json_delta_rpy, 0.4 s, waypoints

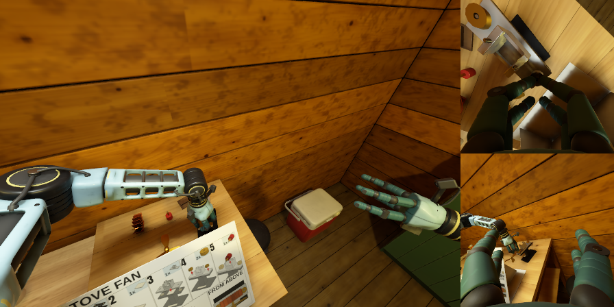R 438 -329 369, 60 80 -7, 73 -58 -37, 112, tips 19 -66 131, 19 66 131, -19 66 131, -19 -66 131. L 447 128 133, 0 0 -100, -45 -89 0, 4, tips 19 10 131, 19 -10 131, -19 -11 131, -19 11 131. Base. Camera 137 4 713, 78 5 -62, 7 -100 0

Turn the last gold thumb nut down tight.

{"right": {"position": {"x": 0.2, "y": 0.3, "z": 0.1}, "rotation": {"roll": -0.1, "pitch": 0.0, "yaw": 0.0}}, "left": {"position": {"x": 6.9, "y": 9.5, "z": -2.5}, "rotation": {"roll": 0.3, "pitch": 0.2, "yaw": -33.0}, "grip": 0.07, "thumb": {"thumb_x": 0.0, "thumb_y": 2.0, "thumb_z": 1.0}, "index": {"index_x": 0.0, "index_y": -1.5, "index_z": 0.3}, "middle": {"middle_x": 0.0, "middle_y": -0.2, "middle_z": -0.4}, "ring": {"ring_x": 0.0, "ring_y": 0.2, "ring_z": -0.5}}, "base": {"forward": 0.1, "left": 0.1, "turn_left": 0.0}}
